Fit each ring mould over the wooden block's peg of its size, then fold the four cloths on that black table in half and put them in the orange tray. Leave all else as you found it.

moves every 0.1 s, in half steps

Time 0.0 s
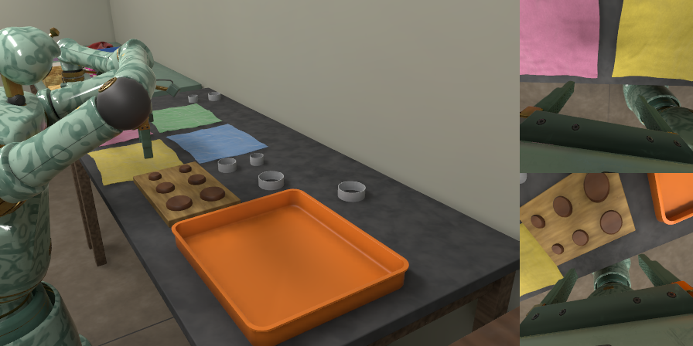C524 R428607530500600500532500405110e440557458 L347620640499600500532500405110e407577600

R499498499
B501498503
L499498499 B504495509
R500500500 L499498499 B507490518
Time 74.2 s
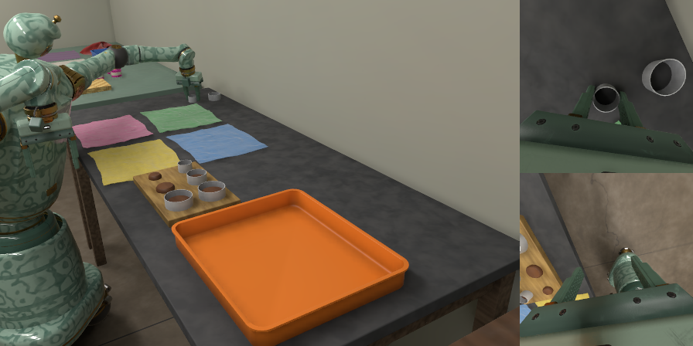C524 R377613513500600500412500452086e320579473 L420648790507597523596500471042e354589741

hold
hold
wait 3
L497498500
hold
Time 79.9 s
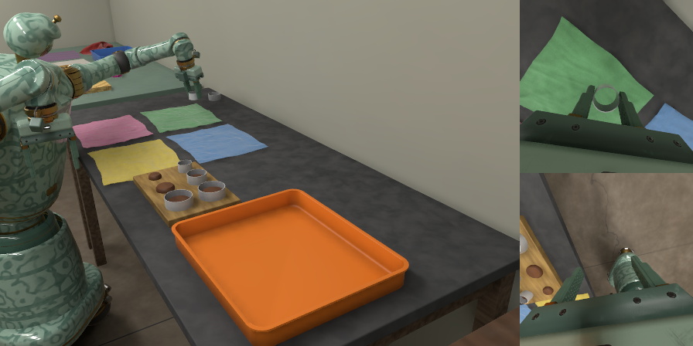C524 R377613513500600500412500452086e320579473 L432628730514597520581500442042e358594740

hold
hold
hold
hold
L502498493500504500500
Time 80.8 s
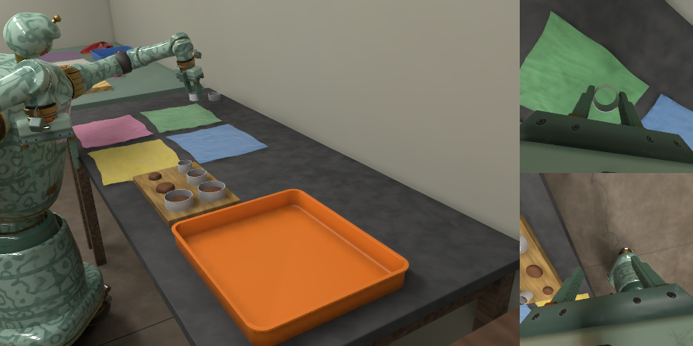C524 R377613513500600500412500452086e320579472 L434628723515597519577500436042e361594739

L516498437499518499500
L518496425500520500500e535492482
L520496415500524500500
L519498410499526499500
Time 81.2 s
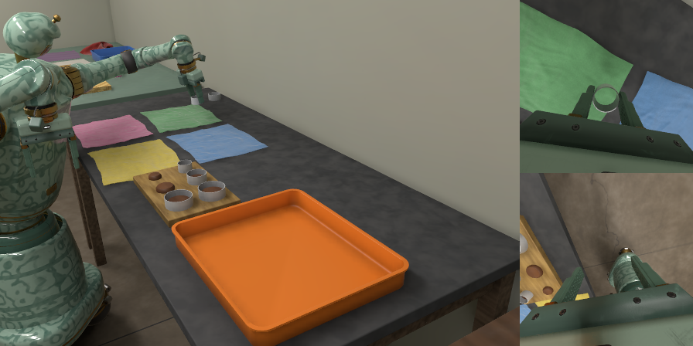C524 R377613513500600500412500452086e320578473 L437627709518597517568500426042e369593735

L516500407499526499500
L515498406500526500500
L515496406500526500500
L512496406497526500500
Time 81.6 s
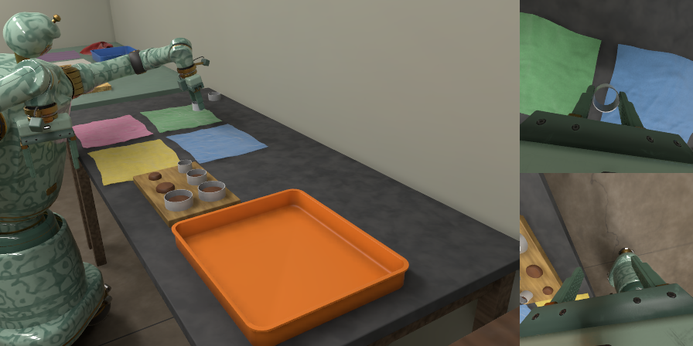C524 R377613513500600500412500452086e320578473 L441627688521597513552500415042e380592727

L508498407497526500500
L505498407500526500500
L502498404500524500500e542484451
L499498406499524499500
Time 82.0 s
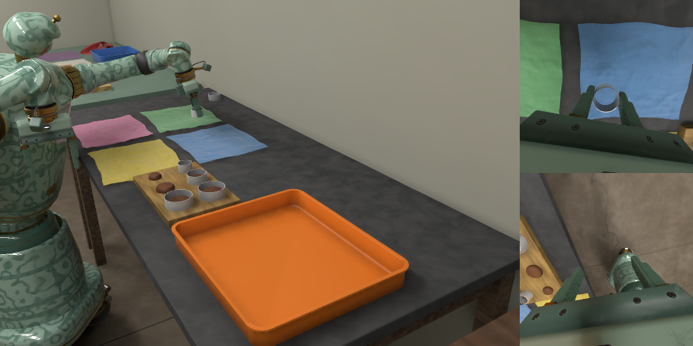C524 R377613513500600500412500452086e320578473 L444627664523597508532500405042e390590717

L498496408499524499500
L495498408497524500500
L491498406499524501500
L485498406500522500500
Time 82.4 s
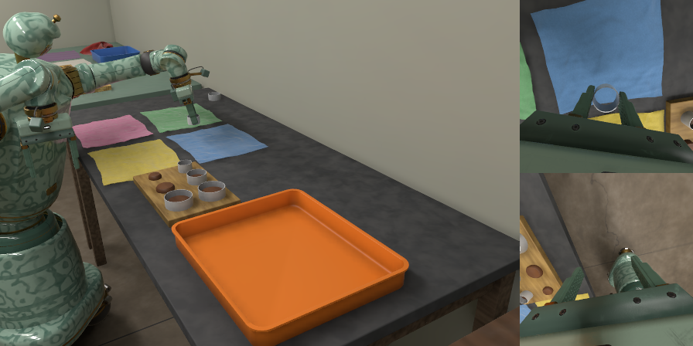C524 R377613513500600500412500452086e320578473 L443627643524597503514500401042e398589705

L484498407499522499500
L481498407499522499500
L478498410497522500500e525504435
L474498411497520500500e522508432
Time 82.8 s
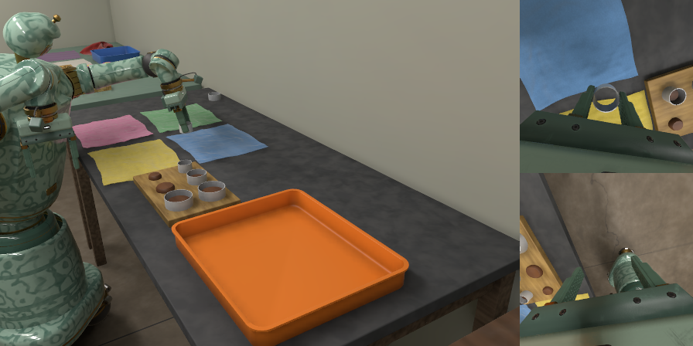C524 R377613513500600500412500452086e320579473 L439627622524597499497500400042e404588691

L471498411500520500500
L469498412500520500500
L468500410499520499500
L468502410497520500500
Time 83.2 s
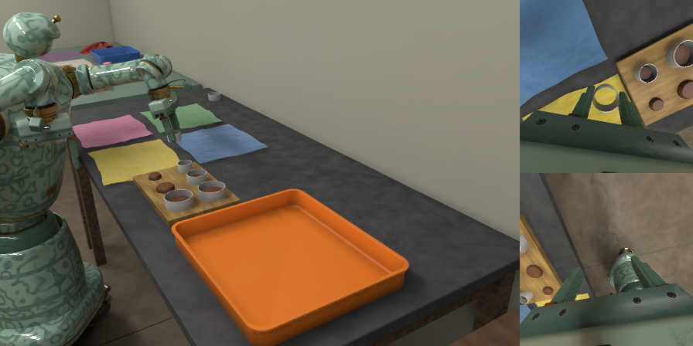C524 R377613512500600500412500452086e320579473 L433627605524597496484500401042e407587675

L468502410499520501500e503504425
L469502412500518500500
L471506416499518499500e494492427
L473510425499518499500e492492440
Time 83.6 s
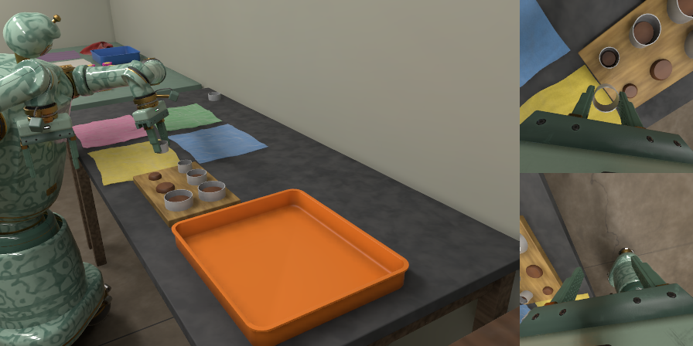C524 R377613512500600500412500452086e320578473 L426628585523597493470500405042e406587658

L478512436497514500500
L483518451497510500500
L486522467500508500500
L491520481
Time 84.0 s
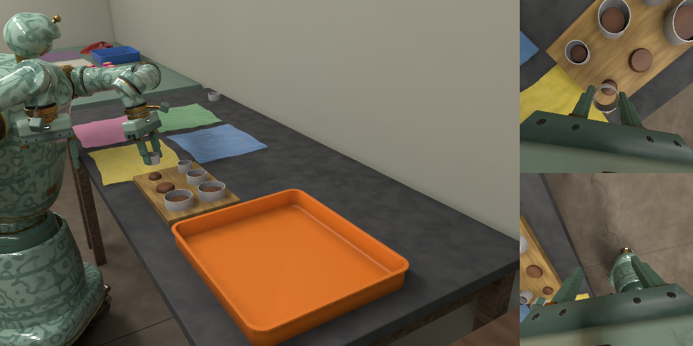C524 R377613512500600500412500452086e320579473 L422632571522597490460500408042e405588648

L496516493
hold
L500502500
hold
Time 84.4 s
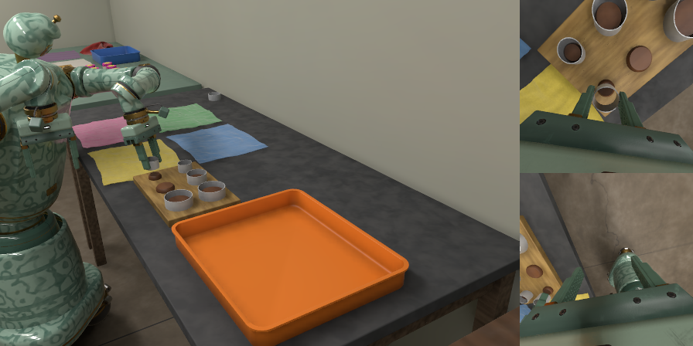C524 R377613512500600500412500452086e320579473 L421635570522597490459500409042e405589647

hold
L501502501
L503508500
L506512497
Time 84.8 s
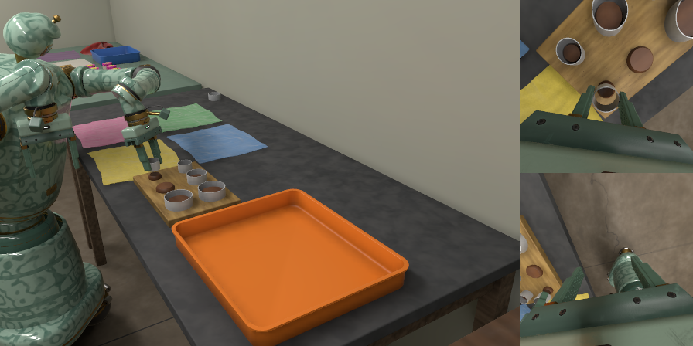C524 R377613512500600500412500452086e320579472 L422636570522597490459500409042e405590647

L504516496
L501516499
L500514500
L500514500
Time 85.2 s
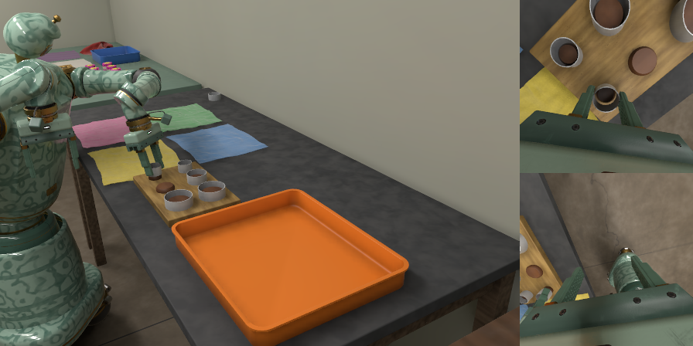C524 R377613512500600500412500452086e320579472 L423640569522597490459500409042e405592647

L499512499
L499510499
L499508501
L499506501
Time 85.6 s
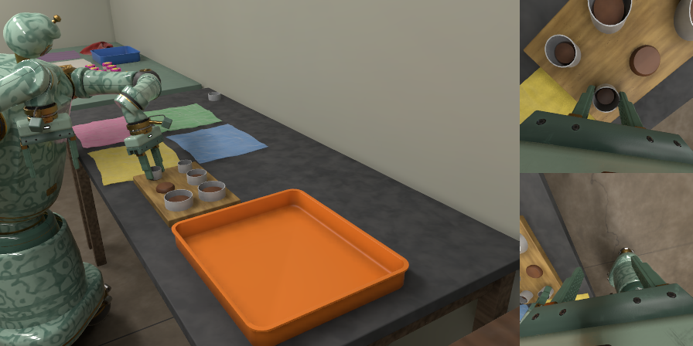C524 R377613512500600500412500452086e320579472 L423642569522597490459500409042e405594647

L499504501
hold
hold
L500500500500502500532
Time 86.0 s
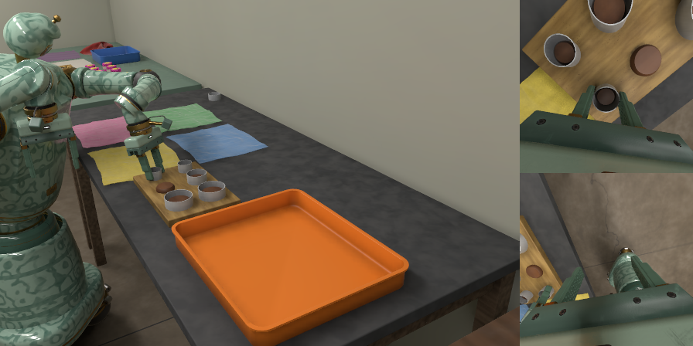C524 R377613512500600500412500452086e320579472 L423643569522597490459500409042e405594647

hold
hold
hold
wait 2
L499488501
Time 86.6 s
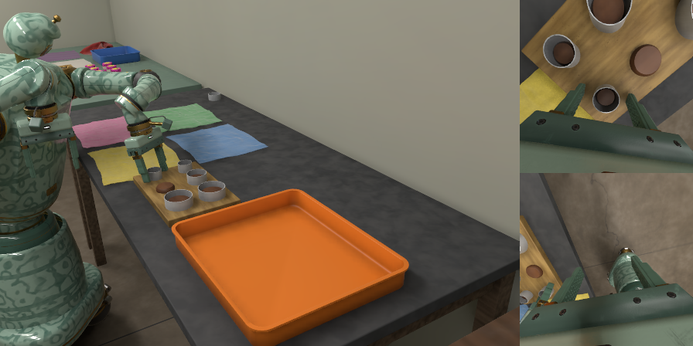C524 R377613512500600500412500452086e320579473 L423643569522597490459500409074e405594647

L499474501
L499458501e499482499
L500446503500498500500
L508434512
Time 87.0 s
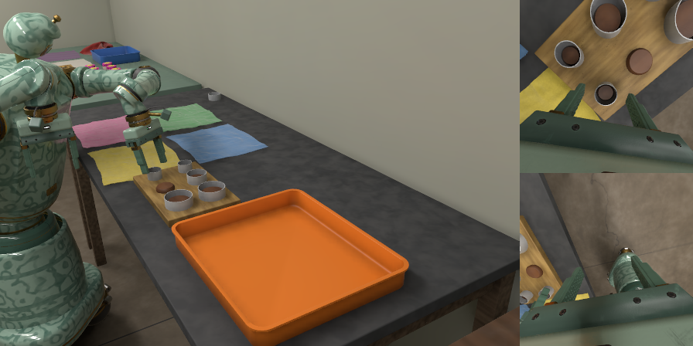C524 R377613512500600500412500452086e320579473 L423634569522597490459500409074e404590647

L516432526499494499500
L528446553499488499500
L539466573500486497500
L545484583500484497500
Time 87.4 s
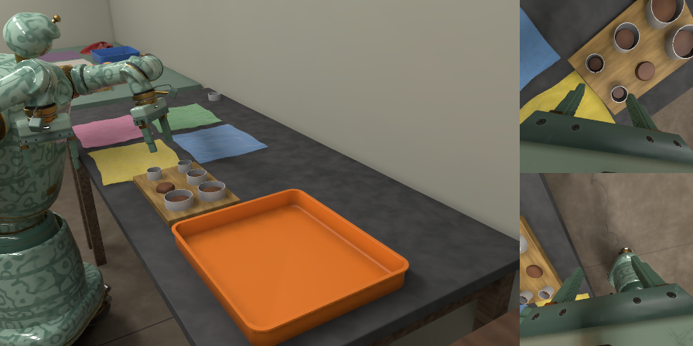C524 R377613512500600500412500452086e320579473 L428623578524597490465499406074e405582656

L546494585501484499500e506502570
L545500586501484499500e505510565
L544502585500482497500
L542502586500482497500
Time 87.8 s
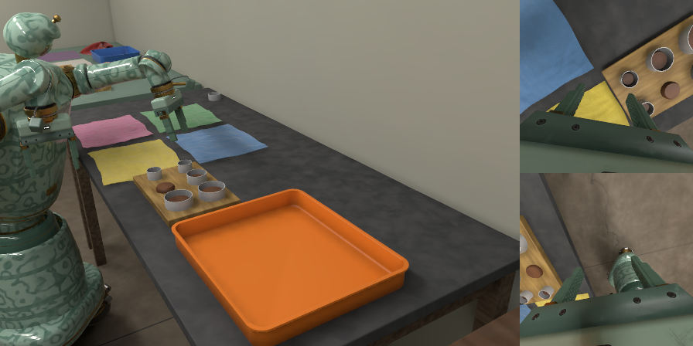C524 R377613512500600500412500452086e320579472 L439623599527596494478500402074e406583671

L542502589502482496500
L538502590502482496500
L538502590502482496500
L536502591500482497500
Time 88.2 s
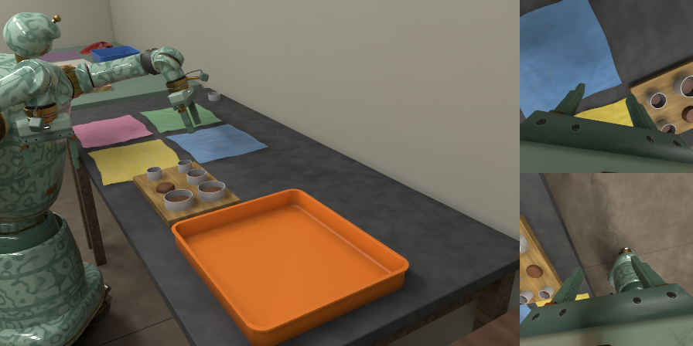C524 R377613512500600500412500452086e320579472 L447623617529596498490500400074e404583686

L533502591501482499500e484510557
L529502592503482497500
L527502594502482496500
L527500594502482496500
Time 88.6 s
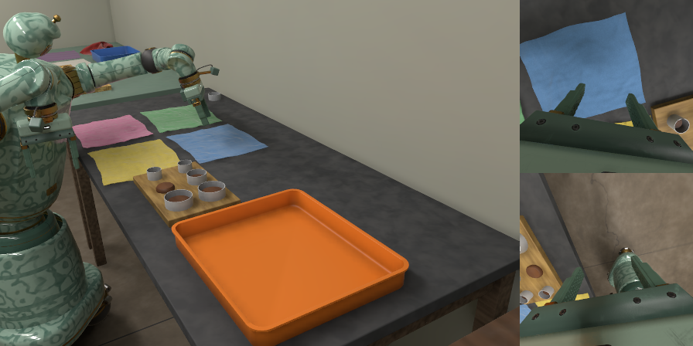C524 R377613512500600500412500452086e320579472 L455624640532595503506501400074e400585699

L525500593502482496500
L520502595502480496500
L517502594502480496500
L516500596502482496500
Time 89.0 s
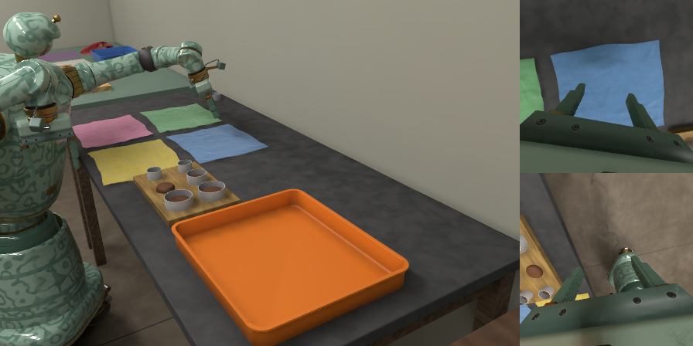C524 R377613513500600500412500452086e320579472 L460625661533594508520501402074e394586710

L515500597503482497500
L512502597503480497500
L508502595502480496500e471512537
L505500595502480496500e473516535
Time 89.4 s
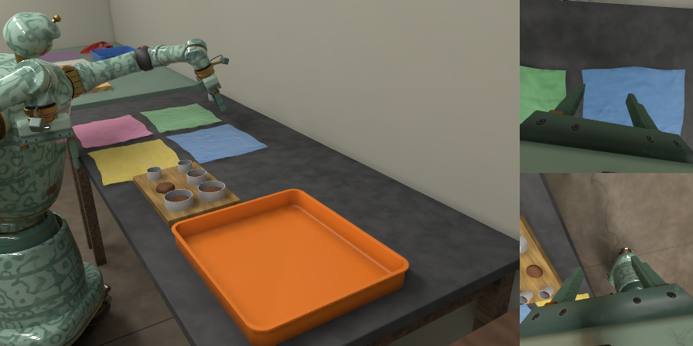C524 R377613512500600500412500452086e320578473 L463625683534593514535502406074e388587719

L503500596502480496500e473510533
L502502598503480497500e467504532
L497500599504482496500
L495500599503482495500
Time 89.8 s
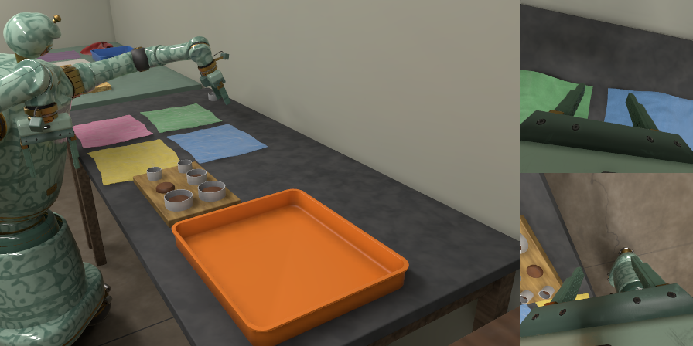C524 R377613513500600500412500452086e320578473 L463625705534592521548502412074e381589726

L493502597502480496500
L490500597503480497500
L486500598504480496500
L485500597503482495500
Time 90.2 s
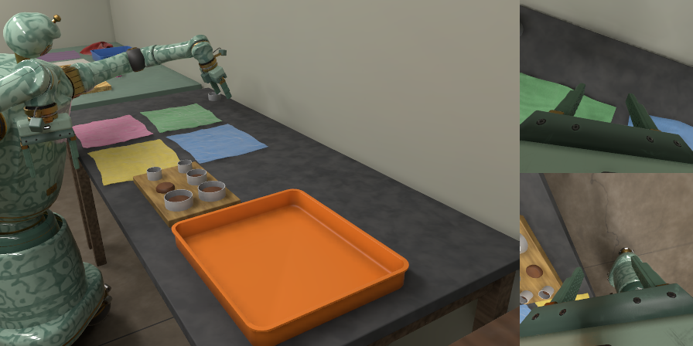C524 R377613513500600500412500452086e320579472 L461626726533590527561502421074e375590731

L483500598502480496500
L479500597503480497500
L478500592504482496500
L476500594504482496500
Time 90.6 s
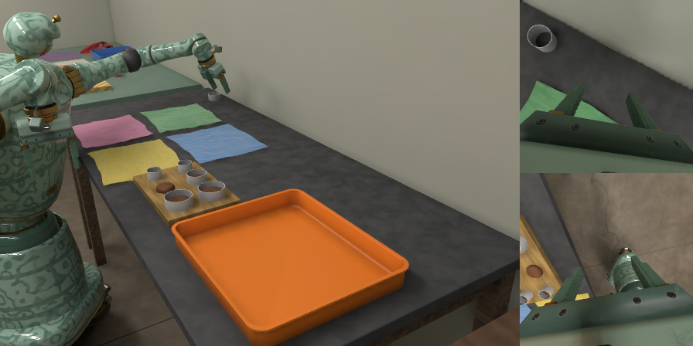C524 R377613513500600500412500452086e320579473 L457626748531589533571501430074e369591735

L473500596504480496500
L474502593504482496500
L473504596503482497500
L475508595502482496500
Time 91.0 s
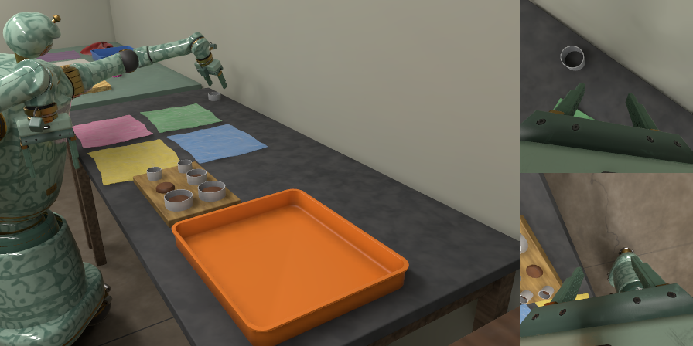C524 R377613513500600500412500452086e320579473 L451627769528587540581501441074e365592737

L475512592503482495500
L475516586504482496500
L479520581503484497500
L485524564501488499500
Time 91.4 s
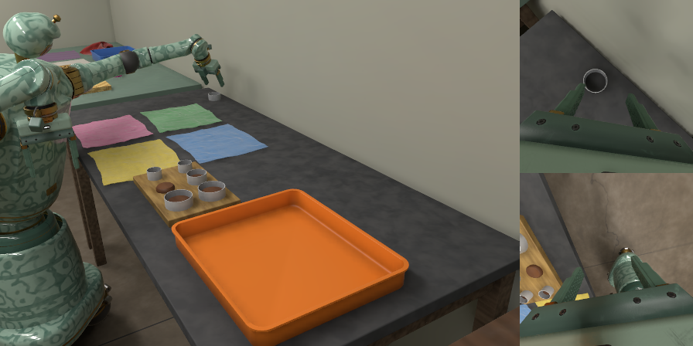C524 R377613513500600500412500452086e320579473 L446631789525586544588500452074e366593737

L489528550501492499500
L494524532501496499500
L496518520501496499500
L500508508
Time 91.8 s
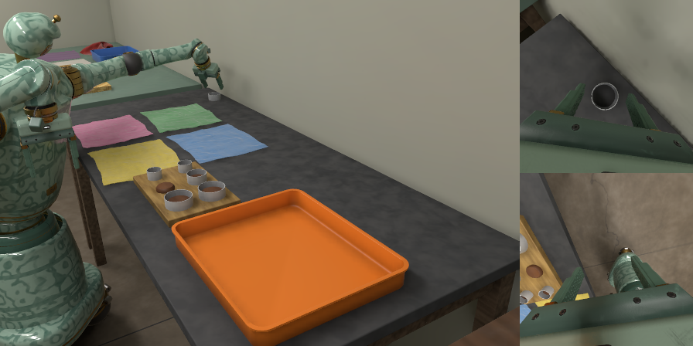C524 R377613513500600500412500452086e320579473 L444637797523586546590499456074e369595735

hold
hold
hold
L499506499
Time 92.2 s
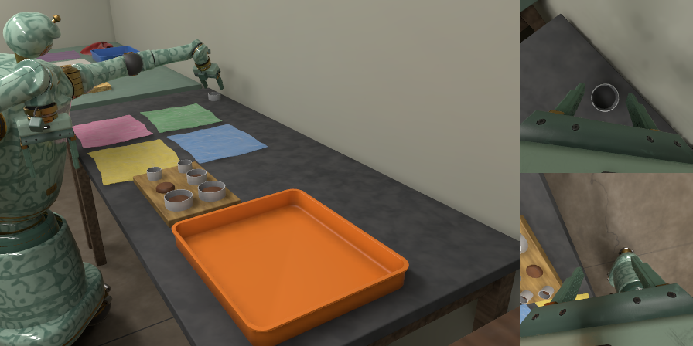C524 R377613513500600500412500452086e320578473 L444637797523586546590499457074e369595735

L500514497
L500520497500502500500
L502526496
L500530497
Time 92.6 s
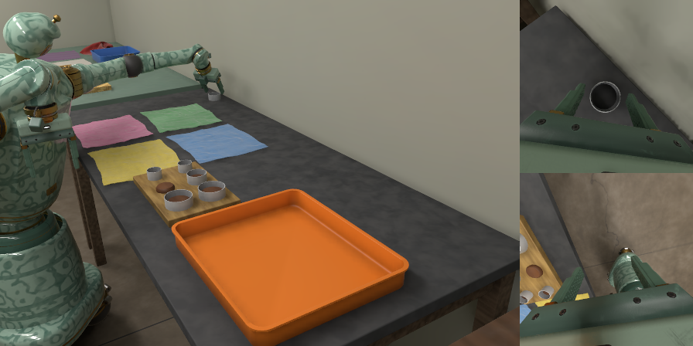C524 R377613513500600500412500452086e320579473 L445642796523586546590499456074e369596735

L499528499
L497522500
L499514499
L500506500
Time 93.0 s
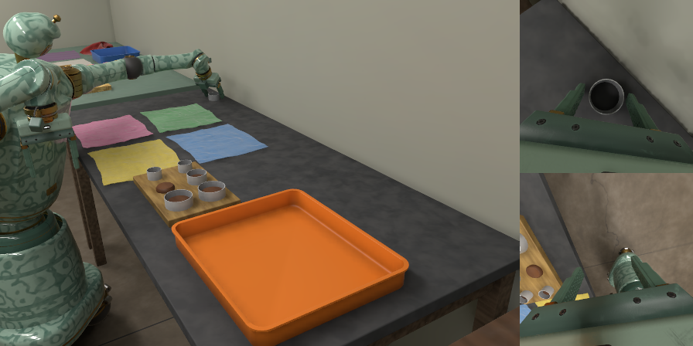C524 R377613513500600500412500452086e320579473 L445647796523586546590499456074e369598735

hold
hold
hold
L499498499501500501497
L500498500501500501496
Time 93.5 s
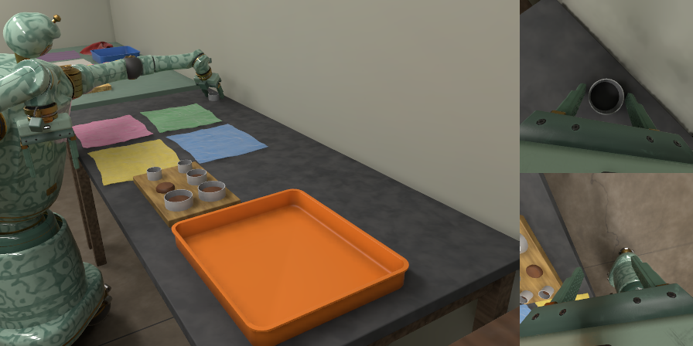C524 R377613513500600500412500452086e320579473 L445647796523586547590500456071e369598735

hold
L499500501499500499497
hold
L497498500500500500497
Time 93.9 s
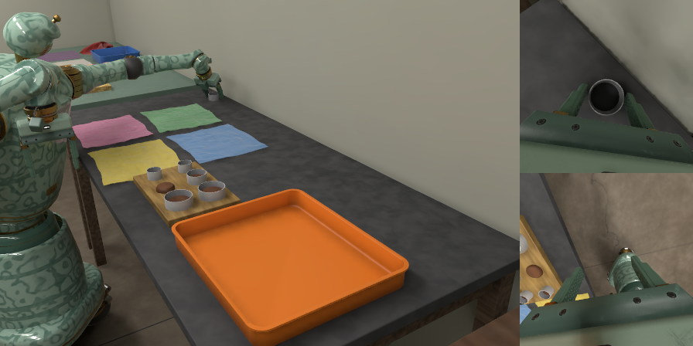C524 R377613513500600500412500452086e320579473 L445647796523586546590500456065e369598735

hold
L500498500500500500497
hold
L500500500500500500497
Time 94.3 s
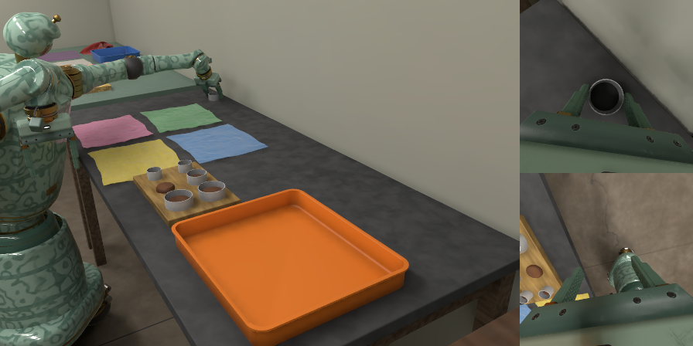C524 R377613513500600500412500452086e320578473 L445647796523586546590500456059e369598735

hold
L497498500500500500497
hold
hold
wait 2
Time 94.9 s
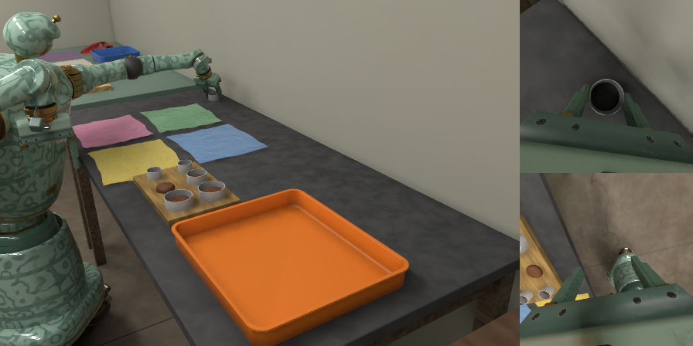C524 R377613513500600500412500452086e320578473 L444647796523586546590500456057e369598735

L500490497
L500480497
L500466494500502500500
L502456490
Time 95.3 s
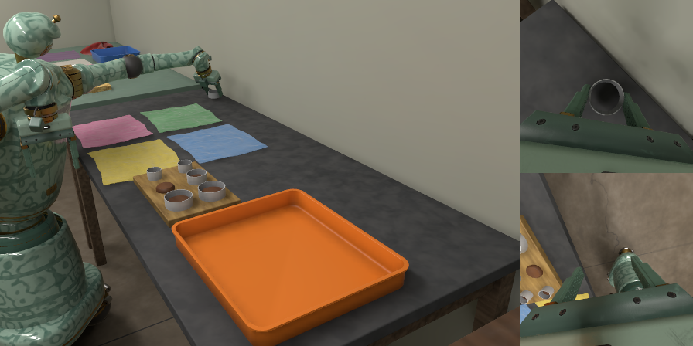C524 R377613513500600500412500452086e320579473 L445643796523586546589500455057e369597735

L502444485500504500500
L503436476500506500500
L510440454500510500500
L518452430500514500500
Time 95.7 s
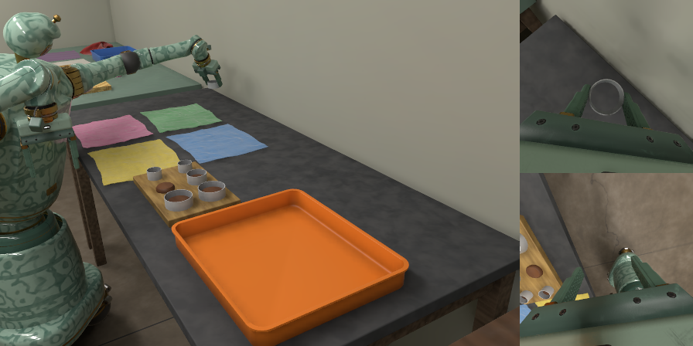C524 R377613513500600500412500452086e320578473 L446630789525586545587500451057e366593737

L523470418500516500500
L525482411500518500500
L525490405499520501500
L525496402499520501500
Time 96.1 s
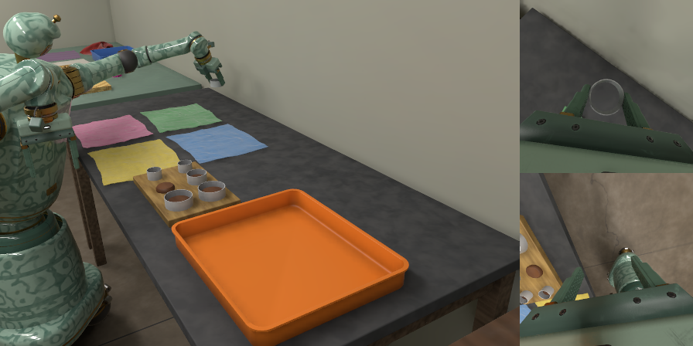C524 R377613513500600500412500452086e320578473 L452625770531586541580500440057e364592738

L525500405500520500500
L524500404500520500500
L522500402499520501500
L521500403499520501500
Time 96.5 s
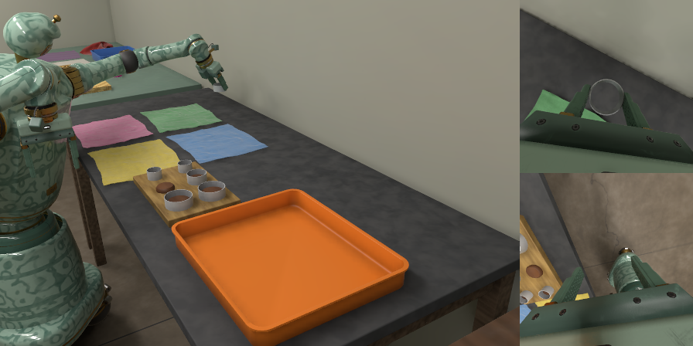C524 R377613513500600500412500452086e320578473 L457625751536585537571501430057e366593736

L520498402497520500500
L518498403497518500500e521490487
L515498403500520500500
L514498402500520500500
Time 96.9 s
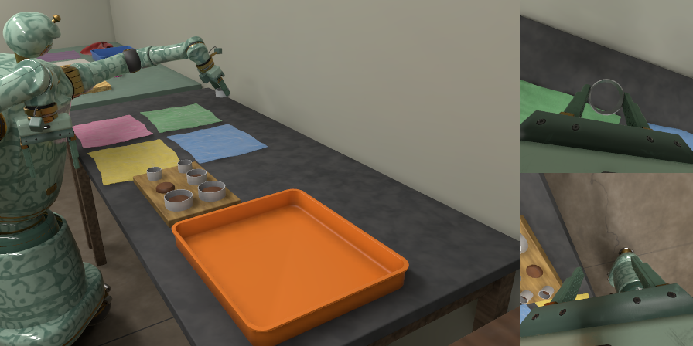C524 R377613513500600500412500452086e320578473 L462625727542586530558500419057e371591733

L512500403500520500500
L511498404500520500500
L508496404499520501500
L507498403497520500500
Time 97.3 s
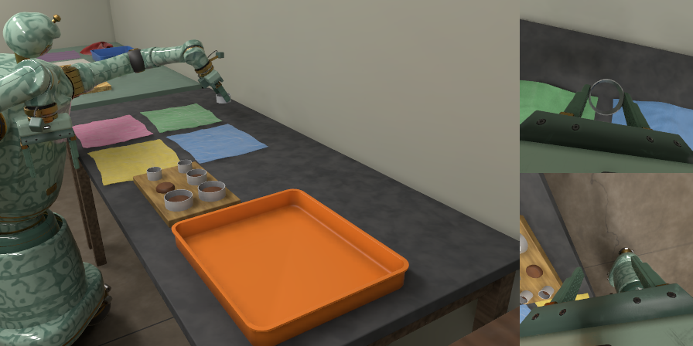C524 R377613513500600500412500452086e320578473 L464625708545586525547501412057e378590729

L505498404499520499500
L504498402500520500500
L503498401500520500500
L500498401500520500500
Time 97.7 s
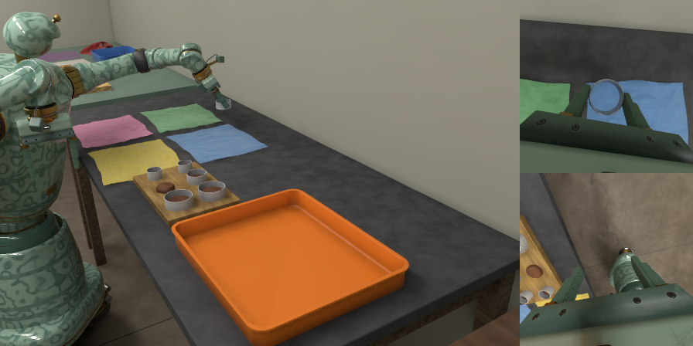C524 R377613513500600500412500452086e320578473 L466625683549586517531500405057e385590722

L495498402499520501500
L495498402499522501500
L494498401499522499500
L493498402499520499500
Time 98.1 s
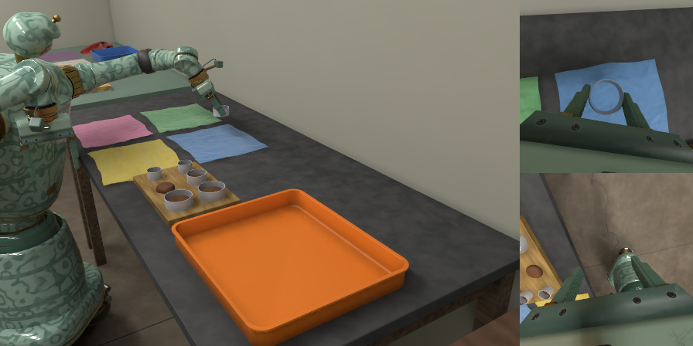C524 R377613513500600500412500452086e320578473 L465625661551586508516500401057e393589713

L490498405500520500500
L487496404500520500500e527482452
L485496403500520500500e524482452
L484496404497520500500
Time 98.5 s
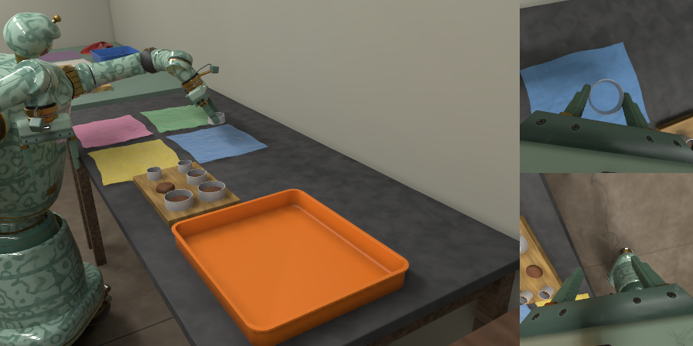C524 R377613512500600500412500452086e320579473 L463624639551586501501501400057e399586702

L481498404497520500500
L480498405500520500500
L478498404500520500500
L474496402500522500500
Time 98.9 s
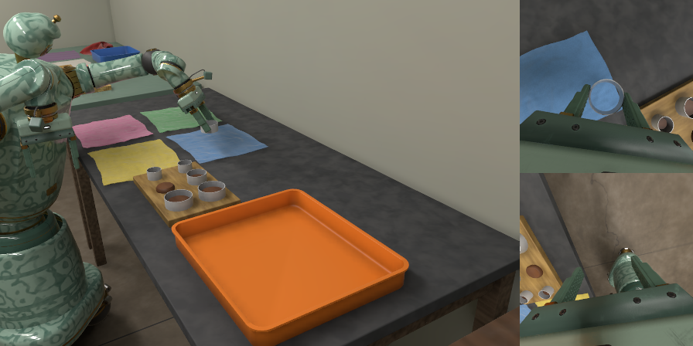C524 R377613513500600500412500452086e320579473 L458624618551586493486500401057e404585689

L473496404499520499500
L471496405499520499500
L470498406499520501500e509506435
L467498409499520501500e506508435
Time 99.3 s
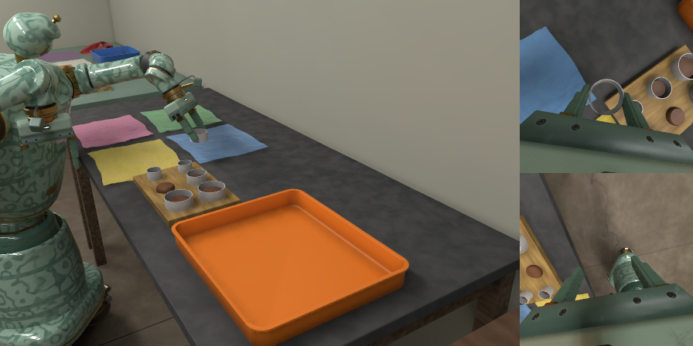C524 R377613512500600500412500452086e320579473 L452624596549586485470500404057e406584674

L465498410499520499500
L464496409499520499500
L463496407500520500500
L464498409500520500500
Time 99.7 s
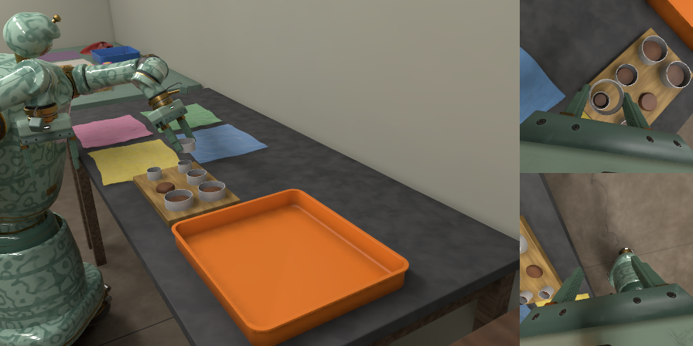C524 R377613512500600500412500452086e320578473 L445624576546586478456501410057e406584659

L465502410497520500500
L465506413497518500500
L469512423499516499500
L471518435500514500500
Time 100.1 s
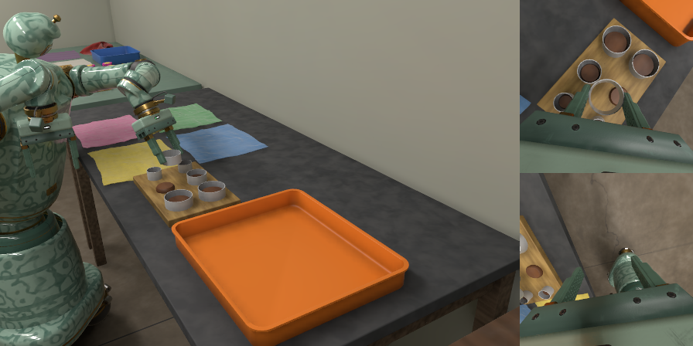C524 R377613513500600500412500452086e320578473 L438625559543586472446500416057e403585644

L480526454500510500500
L487530471499506499500
L492528485
L496520496
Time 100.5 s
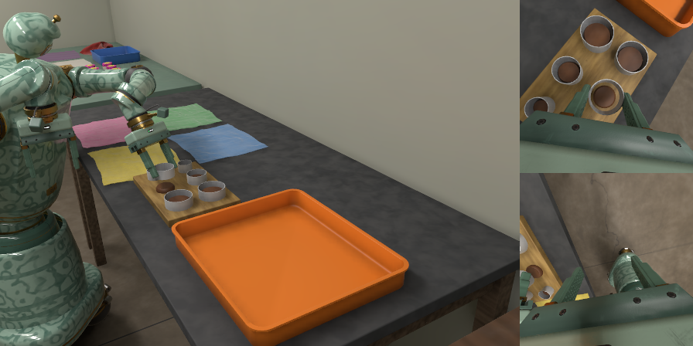C524 R377613512500600500412500452086e320578473 L434632549541586470440500420057e401589638

L499510501500502500500
hold
hold
hold
L499502501
